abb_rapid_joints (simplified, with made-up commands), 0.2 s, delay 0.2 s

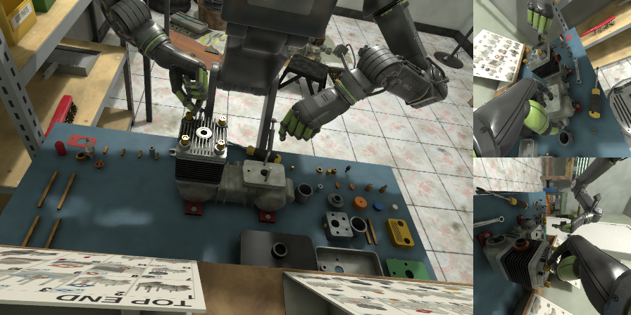R joints 38 84 -61 135 93 -16 -87, 385 -178 222, 76 22 -61, -24 97 5, 0, tips 9 53 118, 18 52 123, 7 44 69, -10 40 65, -22 39 58. L joints 40 40 -46 124 67 -77 -8, 370 74 182, 0 0 -100, -31 95 0, 39, tips 15 -10 124, 15 -84 125, 7 -43 74, -10 -40 66, -21 -39 60. Torso joints 453. Base. Camera 892 -154 662, -66 13 -74, -1 98 18
T_ROB_R: MoveAbsJ [38.4,83.9,-61.3,134.7,93.0,-16.1,-87.5], v10, fine, tool0;
T_ROB_R: g_MoveTo 0.0;
T_ROB_R: Set_thumb [8.7,53.0,117.6];
T_ROB_R: Set_index [18.0,51.7,122.8];
T_ROB_R: Set_middle [6.5,43.8,68.7];
T_ROB_R: Set_ring [-9.9,40.3,64.6];
T_ROB_R: Set_little [-21.6,39.0,58.3];
T_ROB_L: MoveAbsJ [40.5,40.1,-46.5,123.7,67.3,-77.1,-7.9], v10, fine, tool0;
T_ROB_L: g_MoveTo 39.2;
T_ROB_L: Set_thumb [14.8,-9.6,124.1];
T_ROB_L: Set_index [15.1,-84.3,125.2];
T_ROB_L: Set_middle [6.6,-43.4,74.4];
T_ROB_L: Set_ring [-9.8,-40.1,66.1];
T_ROB_L: Set_little [-21.2,-39.3,59.8];
Set_torso [453.5];
Set_base [0.0,0.0,0.0];

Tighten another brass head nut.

T_ROB_R: MoveAbsJ [38.4,83.9,-61.2,133.9,94.4,-16.2,-89.0], v20, fine, tool0;
T_ROB_R: g_MoveTo 15.8;
T_ROB_R: Set_thumb [16.6,22.3,124.6];
T_ROB_R: Set_index [15.5,64.8,125.8];
T_ROB_R: Set_middle [6.6,43.7,72.3];
T_ROB_R: Set_ring [-9.9,40.3,66.1];
T_ROB_R: Set_little [-20.6,39.0,60.0];
T_ROB_L: MoveAbsJ [40.6,39.9,-46.5,123.6,67.2,-77.1,-7.9], v10, fine, tool0;
T_ROB_L: Set_thumb [14.8,-8.8,124.8];
T_ROB_L: Set_index [15.2,-84.5,125.2];
T_ROB_L: Set_middle [6.6,-43.3,73.6];
T_ROB_L: Set_ring [-9.9,-40.1,65.2];
T_ROB_L: Set_little [-21.1,-39.3,59.8];
Set_base [-0.1,0.0,0.0];
